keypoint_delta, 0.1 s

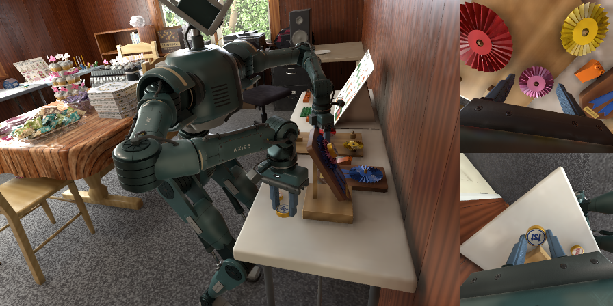R 76 468 583, 0 100 0, -75 0 66, 38. L 292 513 1019, 1 100 -1, 12 -1 -99, 84. Base. Camera 560, -6 45 89, 99 13 0

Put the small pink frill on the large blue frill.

R500500500471500525528500475 L500504500500500500500500500 B500500500
